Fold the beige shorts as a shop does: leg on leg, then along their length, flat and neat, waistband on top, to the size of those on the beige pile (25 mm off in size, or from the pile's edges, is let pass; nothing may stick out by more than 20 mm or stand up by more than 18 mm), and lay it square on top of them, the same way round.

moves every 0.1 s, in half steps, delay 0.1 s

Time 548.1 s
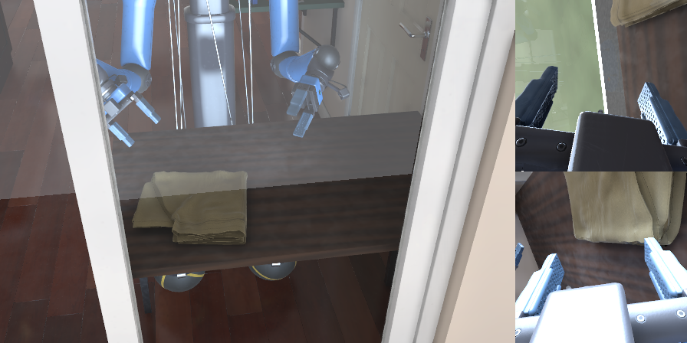C535 R424710588566572479426567495094e403709666 L524706592461547421521588542094e521714705

hold
hold
hold
hold
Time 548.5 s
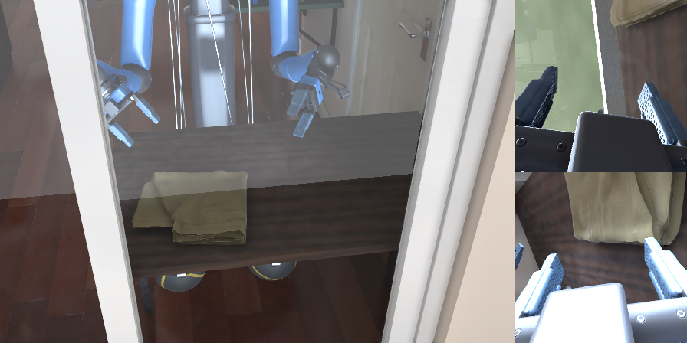C535 R424710588566572480426567495094e403709666 L524706592461547421521588542094e521714705

hold
hold
hold
hold
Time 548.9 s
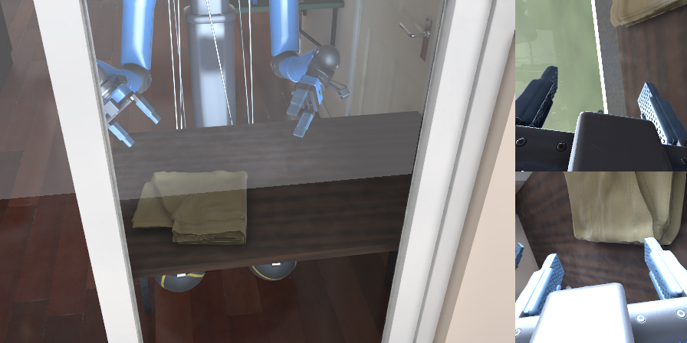C535 R424710588566572480426567495094e403709666 L524706592461547421521588542094e521714705

hold
hold
hold
hold
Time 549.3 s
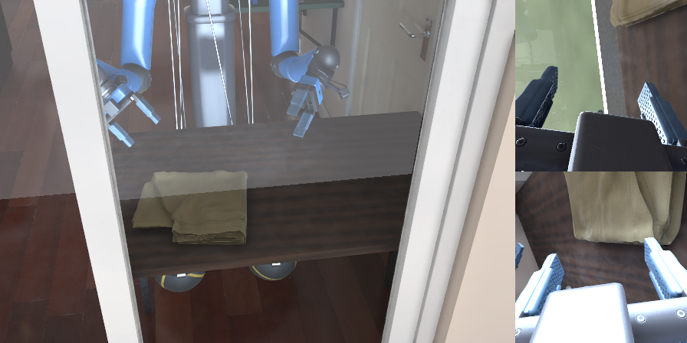C535 R424710588567572480426567495094e403709666 L524706592461547421521588542094e521714705

done
